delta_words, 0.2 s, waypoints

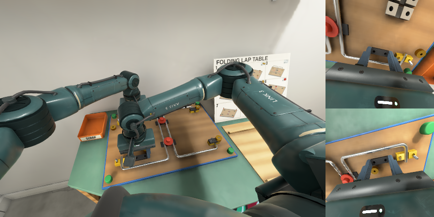R -82 438 232, 1 100 -1, -97 1 -23, 47. L -125 439 423, 1 100 -1, -97 1 -23, 47. Base. Head -19 41. Camera 467, 0 66 75, 100 0 0

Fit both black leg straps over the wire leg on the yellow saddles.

R left 5 up 19 near 1 tipaway 0 close 6 L left 6 up 20 near 1 tipaway 0 close 6 B500500500
